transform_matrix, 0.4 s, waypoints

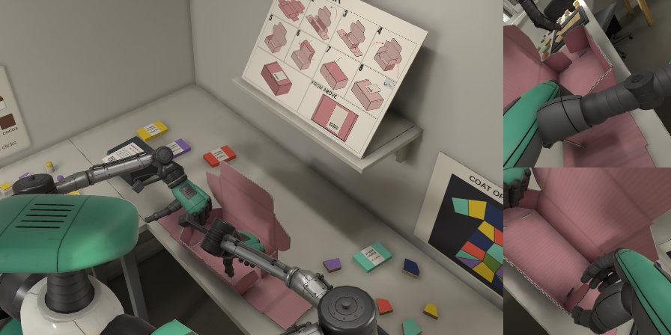R 438 -50 915, -8 1 -100, 100 2 -8, 35, tips 15 21 124, 21 72 126, 3 72 125, -12 73 122, -27 75 110. L 531 159 824, 2 -16 -99, 16 98 -15, 26, tips 122 0 31, 21 -42 64, 6 -40 64, -10 -40 58, -16 -32 67. Base. Camera -201 -534 1972, 60 42 -68, 57 -82 0
right matrix: -0.017 0.997 -0.080 0.438 1.000 0.018 0.010 -0.050 0.011 -0.080 -0.997 0.915; gripper: 0.035; thumb: 0.015 0.021 0.124; index: 0.021 0.072 0.126; middle: 0.003 0.072 0.125; ring: -0.012 0.073 0.122; little: -0.027 0.075 0.110
left matrix: -0.987 0.162 0.020 0.531 0.157 0.975 -0.156 0.159 -0.044 -0.151 -0.988 0.824; gripper: 0.026; thumb: 0.122 0.000 0.031; index: 0.021 -0.042 0.064; middle: 0.006 -0.040 0.064; ring: -0.010 -0.040 0.058; little: -0.016 -0.032 0.067
base: 0.000 0.000 0.000

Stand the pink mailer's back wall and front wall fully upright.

right matrix: -0.301 0.953 -0.032 0.447 0.953 0.302 0.023 -0.097 0.032 -0.023 -0.999 0.899; middle: 0.004 0.072 0.125
left matrix: -0.987 0.161 -0.018 0.530 0.162 0.977 -0.141 0.159 -0.005 -0.143 -0.990 0.813; gripper: 0.025; ring: -0.010 -0.038 0.058; little: -0.016 -0.034 0.067
